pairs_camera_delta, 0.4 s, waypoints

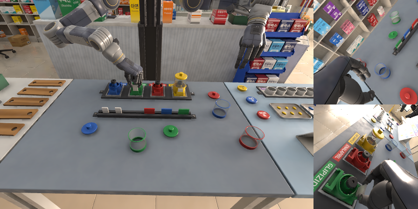R -101 -93 695, -2 76 64, 100 3 0, 10, tips 15 29 124, 15 63 126, 7 45 63, -10 43 56, -22 42 51. L 332 -167 588, -2 77 64, 36 -59 72, 29, tips 15 -25 125, 23 -69 126, 6 -69 125, -10 -40 66, -21 -39 60. Base. Camera 445, 2 -77 -64

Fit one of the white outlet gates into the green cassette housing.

R: position x=+0 y=+1 z=+1 rotation rx=-0.1 ry=+0.0 rz=+0.0 grip=-10 thumb thumb_x=+0 thumb_y=+4 thumb_z=-1 index index_x=+1 index_y=-7 index_z=-2 middle middle_x=-1 middle_y=-1 middle_z=+2 ring ring_x=+0 ring_y=-1 ring_z=+2 little little_x=+1 little_y=-1 little_z=+2 | L: position x=+0 y=+0 z=+0 thumb thumb_x=+0 thumb_y=+0 thumb_z=+0 index index_x=+0 index_y=+0 index_z=+0 middle middle_x=+0 middle_y=+0 middle_z=+0 ring ring_x=+0 ring_y=+0 ring_z=-1 little little_x=+0 little_y=+0 little_z=+0 | base forward=+0 left=+0 turn_left=+0.0
